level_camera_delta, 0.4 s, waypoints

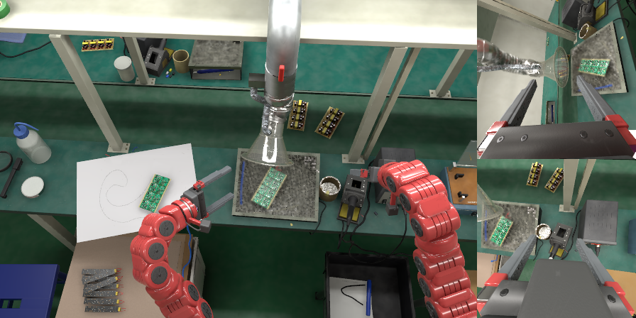R 332 1078 545, -9 87 49, 99 12 -4, 80. L -60 1074 518, 70 30 64, 5 88 -47, 80. Camera 1320, -3 87 48, 100 3 0

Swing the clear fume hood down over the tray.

R499500500499500500500 L497498495499501500500
